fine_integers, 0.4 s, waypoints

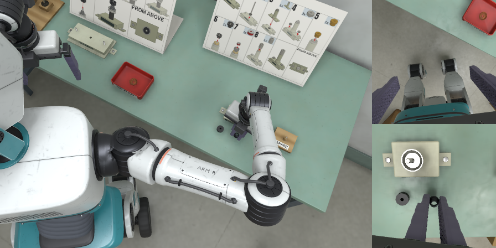R 157 -582 36, 0 -1 -100, -70 -72 1, 17. L 302 -39 285, 0 0 -100, 0 -100 0, 128. Base. Camera -147 -298 1044, 34 -10 -94, -14 -99 6
15685,-58223,3593,29059,-11767,-30,1665,30223,-3853,28505,-31413,0,12,12800,0,0,0

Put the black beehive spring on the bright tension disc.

17398,-58652,10251,29070,-11761,-48,1204,30218,-3849,28510,-31416,1,10,12800,-17,1,-1
